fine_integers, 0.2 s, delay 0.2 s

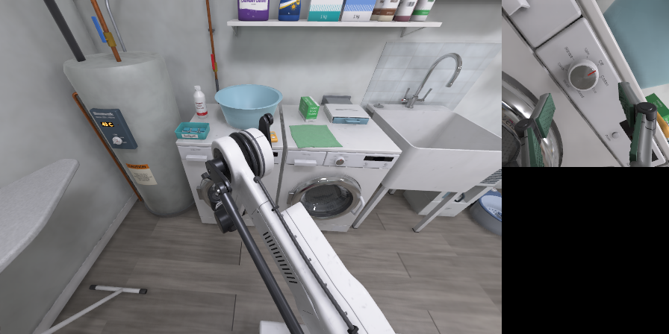R 794 389 778, 100 2 0, 1 -38 92, 80. Camera 64 206 1412, 75 6 -66, 7 -100 0
79426,38925,77768,14888,10118,15055,7986

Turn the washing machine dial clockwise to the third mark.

85527,39641,77669,14878,10167,15090,5994
